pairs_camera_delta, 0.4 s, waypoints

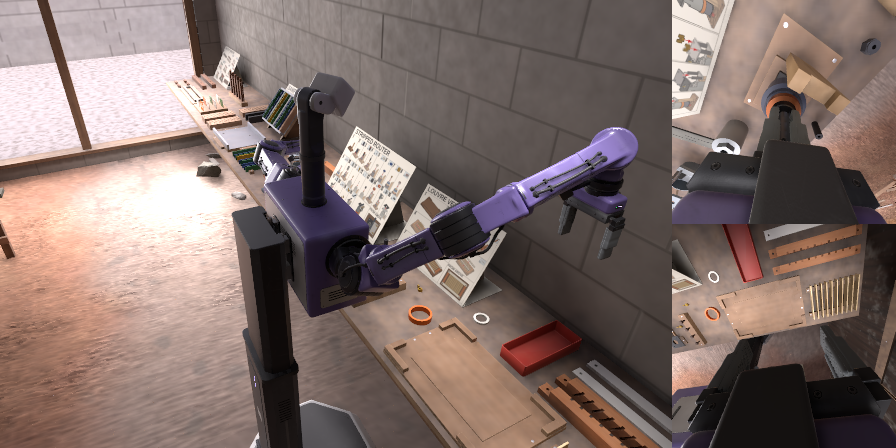R 535 35 1027, 1 85 52, 42 47 -78, 94. L -124 -155 2142, 1 85 53, -68 39 -62, 15. Base. Camera 1131, -1 -85 -52

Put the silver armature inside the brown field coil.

R: position x=+0 y=+1 z=-1 | L: position x=+0 y=+0 z=+0 grip=+40 | base forward=+0 left=+0 turn_left=+0.0
